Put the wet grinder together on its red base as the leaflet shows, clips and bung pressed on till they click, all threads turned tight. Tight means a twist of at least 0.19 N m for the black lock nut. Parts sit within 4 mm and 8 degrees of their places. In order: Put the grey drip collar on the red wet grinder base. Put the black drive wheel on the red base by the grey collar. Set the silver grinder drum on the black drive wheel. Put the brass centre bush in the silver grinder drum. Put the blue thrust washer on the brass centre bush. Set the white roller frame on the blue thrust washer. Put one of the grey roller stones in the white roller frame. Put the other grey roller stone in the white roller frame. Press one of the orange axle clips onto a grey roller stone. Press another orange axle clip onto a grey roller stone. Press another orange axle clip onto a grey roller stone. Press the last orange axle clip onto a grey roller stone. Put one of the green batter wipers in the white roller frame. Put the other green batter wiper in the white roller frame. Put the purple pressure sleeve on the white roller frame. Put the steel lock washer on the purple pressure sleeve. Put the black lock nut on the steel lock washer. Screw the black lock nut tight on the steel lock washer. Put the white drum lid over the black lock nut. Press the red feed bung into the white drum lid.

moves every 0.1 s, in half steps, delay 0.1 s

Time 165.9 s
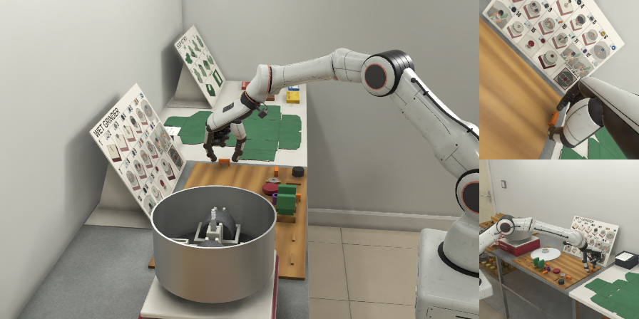C524 R491681656501599514400501505027t522533677i522600678m509562606r486557594l470556584e591589577

hold
R501500498
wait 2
Rt500504500i500497500
Rt500506500i500495500
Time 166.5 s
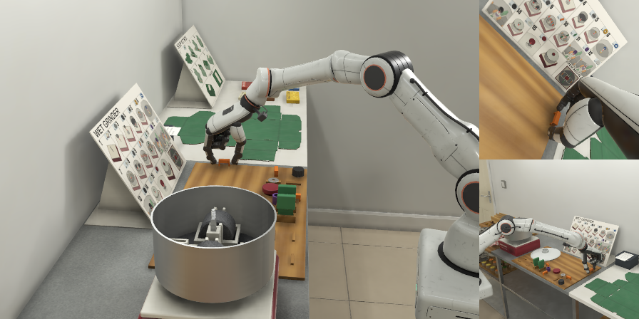C524 R491682656501599514400501504027t522533677i522600678m509562606r486557594l470556584e591589577

Rt500506500i500494500
Rt500505500i500494500
Rt500504500i500494500
Rt500501499i500498499
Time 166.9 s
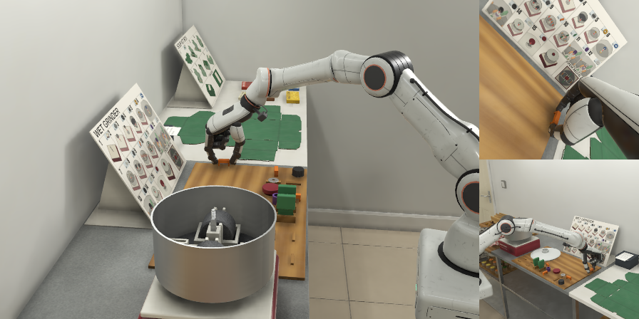C524 R491682656501599514400500504017t522539677i522594679m509562606r486557594l470556584e591589577

Rt500505498i500494498m500500498r500500498l500500499
Rt501510497i501490497m500499495r500500496l500500496
Rt501513497i501488497r500500496l501500496
Rm500500495r500500496l501501496
